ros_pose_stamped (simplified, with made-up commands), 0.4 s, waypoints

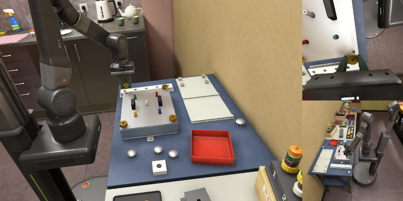R 323 199 99, 0 0 -100, -100 7 0, 31. Base. Camera 438 -750 608, 0 84 -54, 99 -7 -10
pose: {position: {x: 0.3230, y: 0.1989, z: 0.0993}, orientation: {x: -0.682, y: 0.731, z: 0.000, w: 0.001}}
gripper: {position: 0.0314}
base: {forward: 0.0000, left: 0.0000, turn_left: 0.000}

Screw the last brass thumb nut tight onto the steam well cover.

pose: {position: {x: 0.3165, y: 0.1888, z: 0.0978}, orientation: {x: -0.697, y: 0.717, z: 0.000, w: 0.001}}
gripper: {position: 0.0004}
